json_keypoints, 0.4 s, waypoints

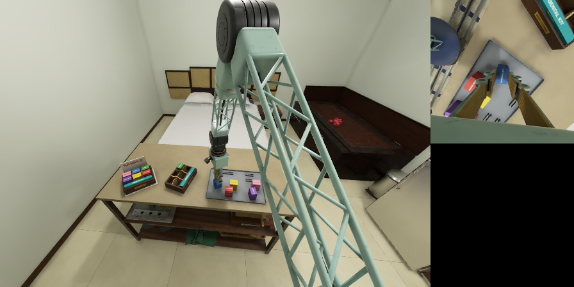R 680 252 889, 0 0 -100, 90 43 0, 37. Camera 66 217 1665, 79 7 -61, 8 -100 0
{"arm": {"points": [679.8, 251.9, 1009.3, 654.5, 239.4, 889.2, 705.6, 264.0, 889.3]}}

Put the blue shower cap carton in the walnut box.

{"arm": {"points": [681.0, 260.1, 1093.7, 657.4, 250.5, 973.6, 705.8, 269.9, 973.8]}}
